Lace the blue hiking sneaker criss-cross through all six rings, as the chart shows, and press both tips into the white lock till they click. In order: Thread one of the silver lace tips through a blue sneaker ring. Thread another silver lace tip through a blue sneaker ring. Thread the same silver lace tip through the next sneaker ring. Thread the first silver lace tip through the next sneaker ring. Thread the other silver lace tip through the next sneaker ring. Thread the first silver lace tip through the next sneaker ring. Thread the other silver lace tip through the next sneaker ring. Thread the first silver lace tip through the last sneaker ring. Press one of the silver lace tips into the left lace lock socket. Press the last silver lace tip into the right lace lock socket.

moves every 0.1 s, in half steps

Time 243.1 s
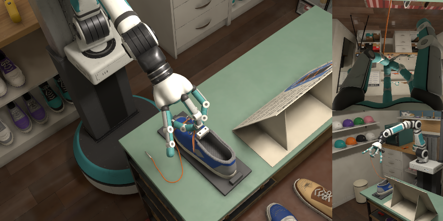C555 R507689369549567444579439497002t500492634i594470643m507508634r494507634l402468641e426639492

hold
hold
R496506500e500506500
R496518500e500518500
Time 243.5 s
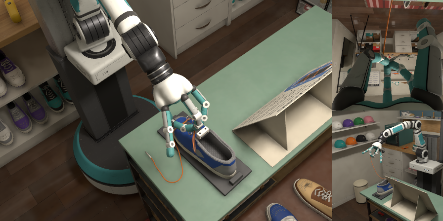C555 R507690369549567444579439497002t500492634i594470643m507508634r494507634l402468641e426639492

R498530502e500532500
R498540502e500540500
R498548502e500542500
R496546500e500542498
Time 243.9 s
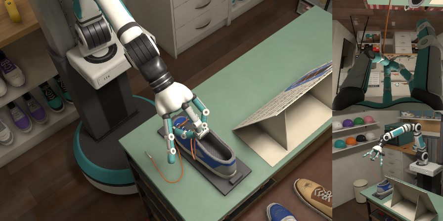C555 R507699369549567444579439497002t500492634i594470643m507508634r494507634l402468641e426647492

R496540500e500542500
R498540502e500542500
R498540502e500542500
R498540500e500542500
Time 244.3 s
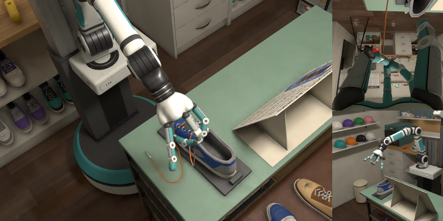C555 R507709369549567444579439497002t500492634i594470643m507508634r494507634l402468641e426656492

R498538500e500542500
R498538502e500542500
R498540502e500542500
R496540500e500542500
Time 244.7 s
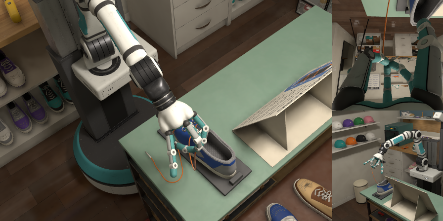C555 R507718369549567444579439497002t500492634i594470643m507508634r494507634l402468641e426666492

R496540500e500542500
R498540500e500542500
R498536502e500542500
R498526502e500542500
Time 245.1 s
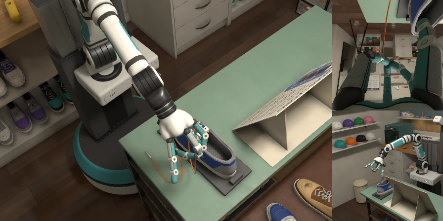C555 R507726369549567444579439497002t500492634i594470643m507508634r494507634l402468641e426675492

R498512500e500526500
R498502500
hold
hold
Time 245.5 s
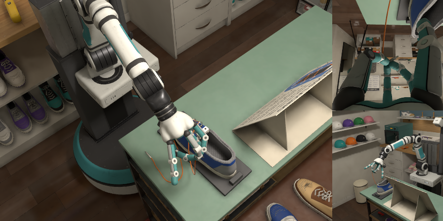C555 R507729369549567444579439497002t500492634i594470643m507508634r494507634l401468641e426678492

hold
hold
hold
R482504495499490510500
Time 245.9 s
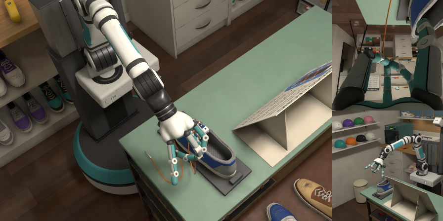C555 R507729369549567444579439497002t500492634i594470643m507508634r494507634l401468641e426678492

R463512488497480522500
R441520477496468534500
R426528472494456546500
R419532476495448550500
